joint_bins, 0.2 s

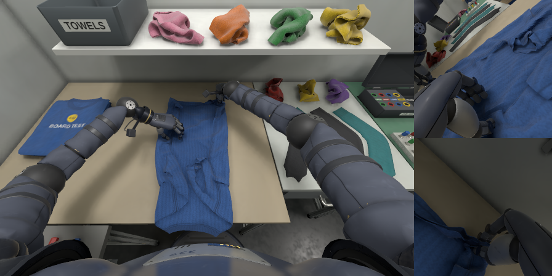R joints 67 9 -79 44 36 -38 45, 771 -64 31, 20 3 -98, 97 15 20, 0, tips 16 39 125, 22 53 126, 9 52 128, -13 47 121, -28 49 109. L joints 43 38 -49 80 95 -67 -65, 539 149 22, 1 -15 -99, -8 99 -15, 38, tips 15 -20 124, 21 -73 125, 4 -73 125, -12 -74 121, -28 -76 109. Torso joints 696. Base. Head 0 54. Camera 123 0 597, 58 0 -81, 0 -100 0

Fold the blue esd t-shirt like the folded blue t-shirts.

128 128 128 129 128 128 128 1 128 128 128 128 128 128 128 128 128 128 128 128 128 128 128 127 133 128 139 122 133 144 77 128 126 128 128 130 128 128 130 128 128 130 128 128 130 128 128 128 128 128 128 128
